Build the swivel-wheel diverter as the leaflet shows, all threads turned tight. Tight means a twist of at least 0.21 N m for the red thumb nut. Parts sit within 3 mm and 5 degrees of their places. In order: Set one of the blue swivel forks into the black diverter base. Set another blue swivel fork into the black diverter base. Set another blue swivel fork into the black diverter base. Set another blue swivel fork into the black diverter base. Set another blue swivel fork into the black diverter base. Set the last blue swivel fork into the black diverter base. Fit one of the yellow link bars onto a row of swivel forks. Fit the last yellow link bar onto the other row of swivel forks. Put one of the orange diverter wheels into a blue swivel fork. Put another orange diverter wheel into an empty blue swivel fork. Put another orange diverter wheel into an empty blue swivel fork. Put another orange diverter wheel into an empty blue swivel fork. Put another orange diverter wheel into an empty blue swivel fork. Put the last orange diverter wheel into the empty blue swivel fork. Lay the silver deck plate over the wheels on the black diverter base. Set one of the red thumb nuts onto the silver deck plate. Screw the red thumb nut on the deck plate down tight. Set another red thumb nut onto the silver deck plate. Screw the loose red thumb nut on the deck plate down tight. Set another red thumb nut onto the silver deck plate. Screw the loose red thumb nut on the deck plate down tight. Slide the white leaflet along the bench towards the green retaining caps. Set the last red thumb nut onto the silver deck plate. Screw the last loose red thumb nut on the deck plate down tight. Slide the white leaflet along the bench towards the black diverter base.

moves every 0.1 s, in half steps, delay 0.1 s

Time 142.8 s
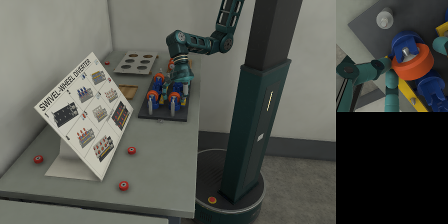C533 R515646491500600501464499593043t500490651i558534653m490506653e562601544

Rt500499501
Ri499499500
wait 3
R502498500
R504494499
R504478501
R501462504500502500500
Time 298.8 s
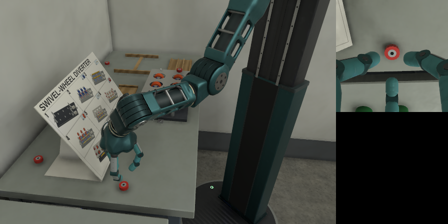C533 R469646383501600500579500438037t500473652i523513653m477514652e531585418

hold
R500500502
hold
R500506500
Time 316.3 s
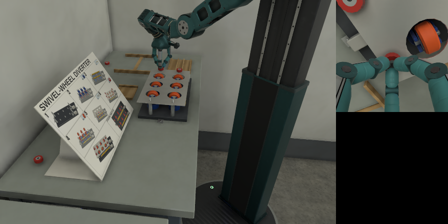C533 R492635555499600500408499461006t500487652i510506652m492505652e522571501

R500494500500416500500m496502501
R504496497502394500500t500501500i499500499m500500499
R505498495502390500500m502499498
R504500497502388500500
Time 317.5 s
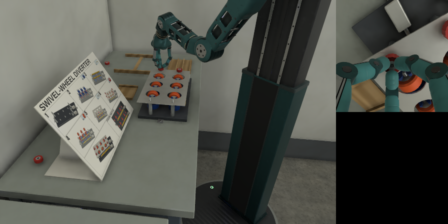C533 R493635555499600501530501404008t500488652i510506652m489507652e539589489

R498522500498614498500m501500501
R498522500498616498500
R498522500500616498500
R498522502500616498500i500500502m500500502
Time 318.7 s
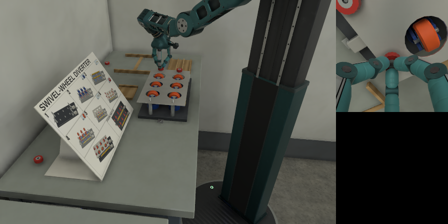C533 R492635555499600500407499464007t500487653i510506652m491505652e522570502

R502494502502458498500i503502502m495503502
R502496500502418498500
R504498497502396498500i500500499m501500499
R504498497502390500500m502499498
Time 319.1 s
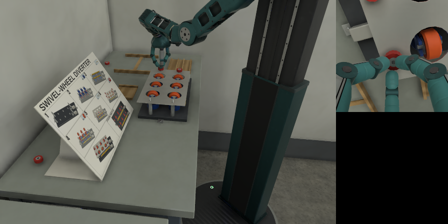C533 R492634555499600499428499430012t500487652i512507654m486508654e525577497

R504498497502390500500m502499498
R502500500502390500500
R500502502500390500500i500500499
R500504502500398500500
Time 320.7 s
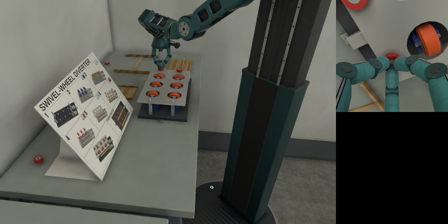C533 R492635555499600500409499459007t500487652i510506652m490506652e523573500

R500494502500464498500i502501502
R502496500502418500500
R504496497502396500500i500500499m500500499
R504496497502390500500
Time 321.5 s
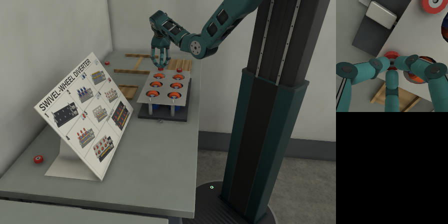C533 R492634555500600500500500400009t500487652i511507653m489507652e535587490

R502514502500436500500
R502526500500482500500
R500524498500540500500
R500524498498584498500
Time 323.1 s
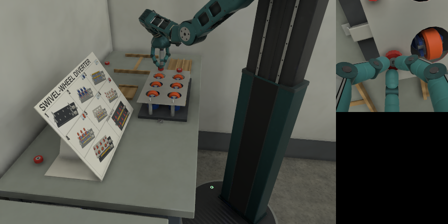C533 R492634555499600499428499430009t500487652i511507653m489506653e525577498

R502500498502390500500
R502502502502390500500
R502502502502390500500
R502502502502398500500
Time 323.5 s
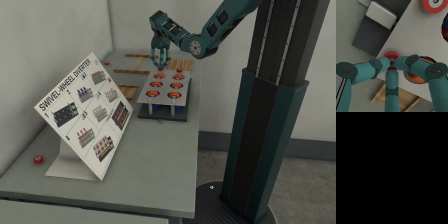C533 R492634555500600500500500400009t500487652i511507652m489506652e535587490

R502514500500434500500
R502526500500482500500
R502522500500540500500
R500522498498586498500
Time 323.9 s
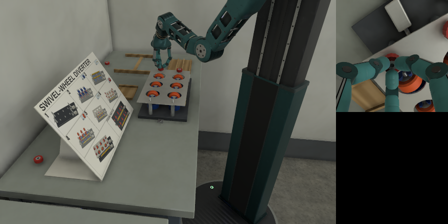C533 R492635555499600501534501406008t500487652i511506652m489506652e540590488

R498522500498608498500
R498522500498612498500
R498522500498612498500i501500502m499501502
R498522500500614498500
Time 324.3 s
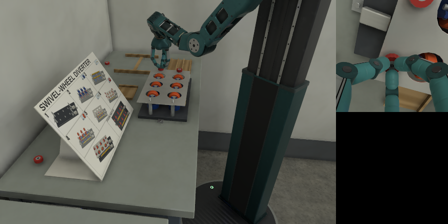C533 R493635555499600500461499408008t500488652i511506651m490506651e533585491

R498522502500614498500
R498518502500606498500t500499500i501501502
R499506504499570496500i501501503
R501494504499522496500m497502503
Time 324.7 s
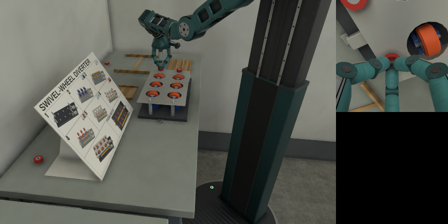C533 R492635555498600500409499459007t500487652i510506651m491505651e523573500

R501492504500462498500i502501503
R502496500500416500500m499500500
R503496495502396500500t500501500i500500499
R505498495502392500500m501499499
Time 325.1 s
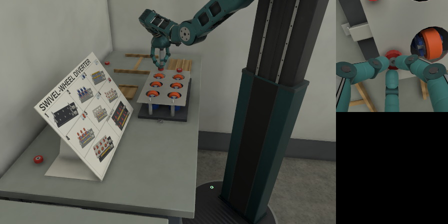C533 R492634555499600499428499430010t500487652i512507654m488507654e525577498

R502500498502390500500
R500502502502390500500i500500499
R500502502502390500500
R502502502502398500500
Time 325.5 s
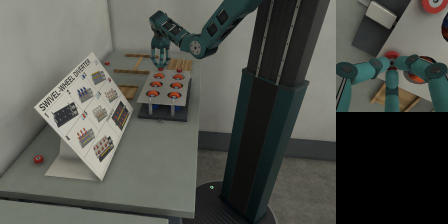C533 R492634555500600500500500400009t500488652i511507653m489506653e535587490

R504514501502436500500
R502526500500482500500
R502524498498540500500
R502524498498586498500
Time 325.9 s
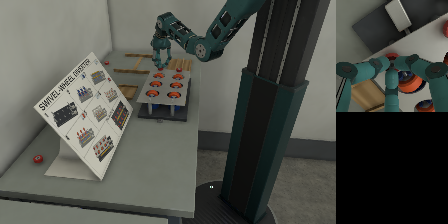C533 R492635555499600501534501406008t500488652i511506652m489506652e540590488

R500522500498608498500
R500522502498612498500i501501502m498501501
R500522502498612498500m498501502
R500522502499614496500
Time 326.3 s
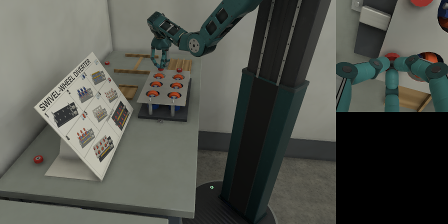C533 R492635555498600500461499408007t500488652i510506651m490506651e533585491

R498522502499614496500t500499500i502501503m497502502
R500522502499606496500
R501520504500568498500
R501520504500528498500i502501503m496502503
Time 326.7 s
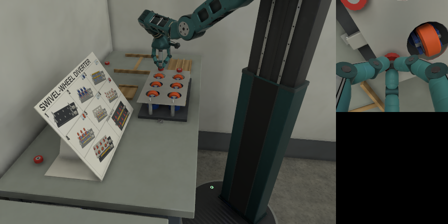C533 R492635555499600500409499459007t500487652i510506651m490506651e523573500

hold
Ri503502503m495503503
R501518504i503502503m495503503
R501506504
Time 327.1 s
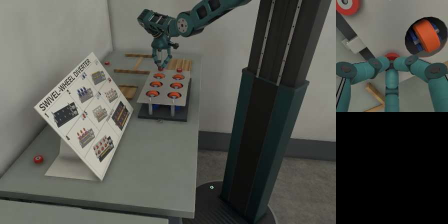C533 R492635555499600500407499464007t500487652i510506652m491505652e522570502

R501494504502494498500i504502503m494503503
R500494502502458498500i504502503m495503503
R500496500502418498500i502501502m498501501
R504498497502396498500i499500499m502499498
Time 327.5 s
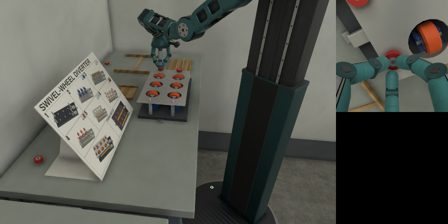C533 R492634556499600500416499445013t500487652i513508654m485508655e523574500

R505498495502390500500m503498498
R504500497502390500500i498499498
R502500502500390500500
R501502504500390500500
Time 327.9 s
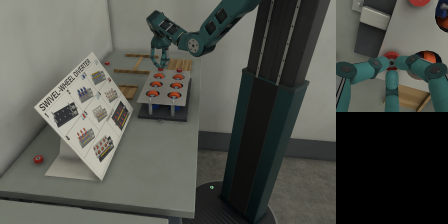C533 R492634555500600500480500402010t500487652i512507653m488507653e533585491

R500504502502398500500
R502514500502434500500
R502524500500482500500
R504524497500540500500
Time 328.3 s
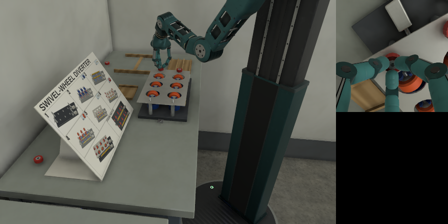C533 R492635555500600501538501408009t500487652i511506652m489507652e540590488

R502524498498586498500m501500500
R500522500498608498500
R500522500498612498500m500500501
R500522502498614498500i502501502m500500502
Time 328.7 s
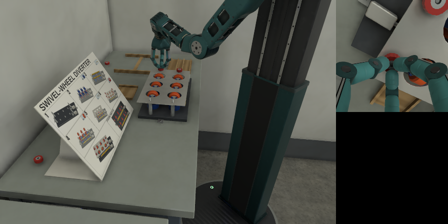C533 R492635555499600500481500402008t500487652i510506651m489506651e535587490

R500522502498614498500
R500522502499614496500i503501502m499501502
R500520502499606496500i503502503
R502506502499570496500
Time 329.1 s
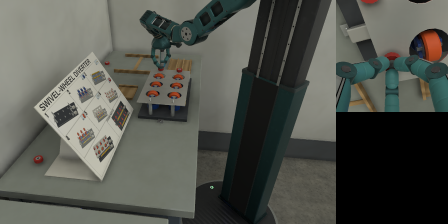C533 R492635555498600501416499445007t500487652i510506651m491505651e525576497

R502494502499522496500m497502502
R500492502500462498500m497502502
R502494498500416498500
R505496495502396498500i499500499m500500499
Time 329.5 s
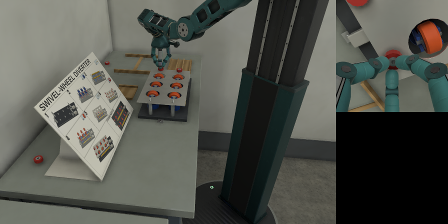C533 R492634556499600499416499445011t500487652i513507654m488507653e523573500

R503498495502392500500
R502500500502390500500
R502502502502390500500
R502502502500390500500
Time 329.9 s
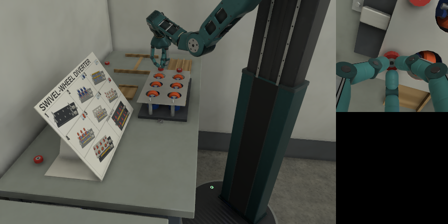C533 R492634555500600500480500402010t500487652i511507653m489507652e532585491

R502502502500398500500
R502514502502434500500
R502526500502482500500
R500522498500540500500
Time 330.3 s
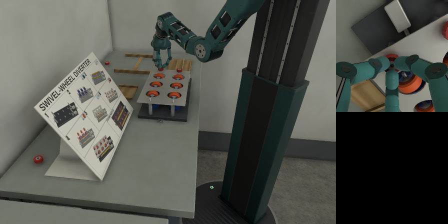C533 R492635555500600501538501408009t500487652i511506652m489507652e540590488

R500524498496586501500i500500501
R498522498496608501500m500500501
R496522499498612498500
R496522501500614498500m500500502
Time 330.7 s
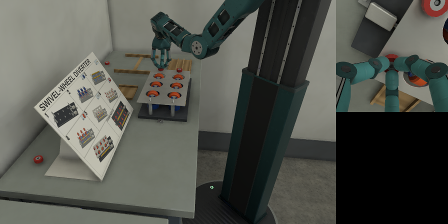C533 R493635555499600500480500402009t500487652i510506651m489506651e535587490

R496522501500614498500m500500502
R496522503500614498500i501501502
R499520504497606496500
R501506504499568496500i502501503
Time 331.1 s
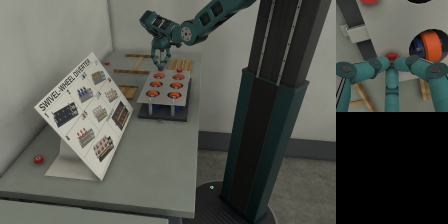C533 R492635555498600501416499446007t500487652i510506651m491505651e525576497

R502494502500522498500m496502503
R500492502500464498500
R502496500502418498500
R503496495502394500500i500500499m500500499
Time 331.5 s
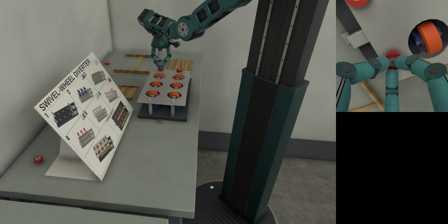C533 R492634556499600499416499445010t500487652i512507654m488507654e523573500

R505498495502390500500i499499499
R504498499502390500500
R500502502502390500500
R500502502500390500500
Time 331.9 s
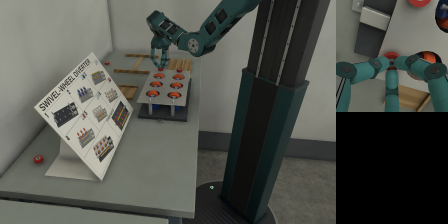C533 R492634555500600500481500402009t500487652i511506653m489506653e533585491

R502504502500398500500
R502514502502436500500
R502526500502482500500
R502524498500540500500
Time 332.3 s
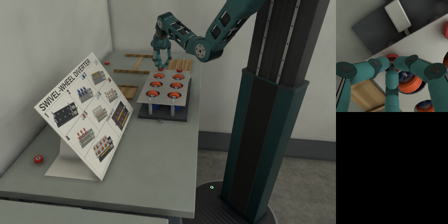C533 R492635555500600501538501407009t500487652i511506653m489506652e540590488

R500524498496584501500
R498524498496608499500
R498522498498614498500i502501501
R498522500500614498500
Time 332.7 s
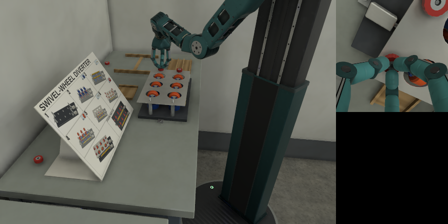C533 R493635555499600500480500402008t500487652i510506651m489506652e535587490

R496522501500614498500
R498522502498614498500i502501502
R498520502497606496500m498501502
R501520504499568496500t500500501i503502503
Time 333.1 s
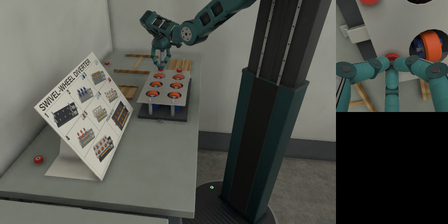C533 R492635555498600500416498446007t500487652i510506651m491505651e525577497

R500520502501528496500m497502503
R502520502m496502503
R502520502500502498500i503502503m495503503
R502518502i504502503m495503503
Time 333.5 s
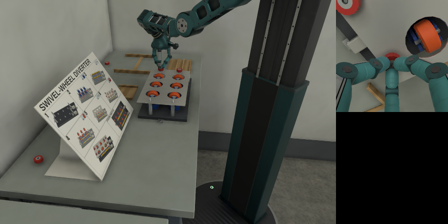C533 R492635555499600501407499464006t500487653i510506651m491505651e522570502

R500506502i504502504m494503504
R500494502500494498500
R500494502500458498500m494504504
R502496500502418500500i503502502m496502502
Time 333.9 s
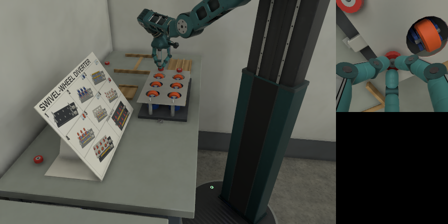C533 R492634555499600500409499459011t500487653i513507654m487507654e522571501

R504498497502396500500i500500499m501499498
R505500495502392500500m503498498
R504500497502392500500t500500499i499499498m503498497
R502500502502392500500i499499499m502499499
